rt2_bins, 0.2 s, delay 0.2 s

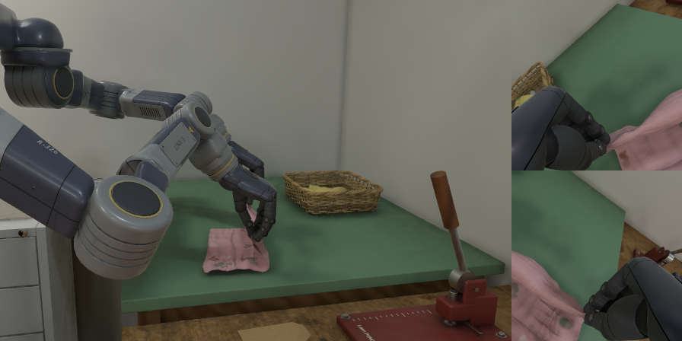R 509 87 80, 4 8 -100, 99 14 5, 0, tips 15 41 125, 21 50 126, 3 46 125, -12 47 122, -28 49 109. L 501 296 83, 6 -5 -100, -100 -7 -5, 0, tips 12 -43 124, 22 -50 125, 2 -49 125, -12 -47 122, -27 -49 109. Base. Camera 472 -776 385, 4 98 -21, 100 -4 2

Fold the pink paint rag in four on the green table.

0 123 127 126 128 128 128 254 128 128 128 128 128 128 128 128 128 128 128 128 128 128 128 123 127 126 128 128 128 253 128 128 128 128 128 128 128 128 128 128 128 128 128 128 128 128 128 128
